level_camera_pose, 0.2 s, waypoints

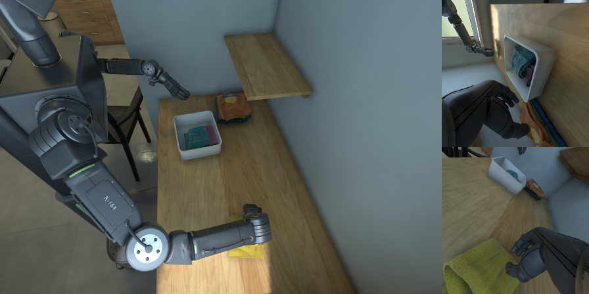R 106 794 284, -1 100 -7, 6 7 100, 20, tips 13 26 102, 18 57 104, 3 61 104, -10 61 102, -24 63 92. L -177 707 909, 68 63 37, -38 -13 92, 40, tips 13 -13 105, 18 -66 105, 3 -66 105, -11 -66 102, -23 -67 92. Base. Camera 864, 1 78 62, 100 -2 0
R526698321499600493506507600020t500500500i500500500m500500500r500500500l500500500 L456677477568563537462487592040t500500500i500500500m500500500r500500500l500500500 B500500500

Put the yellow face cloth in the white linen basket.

R527699325499599487508513599018t500498501i500501501 Lm501500500
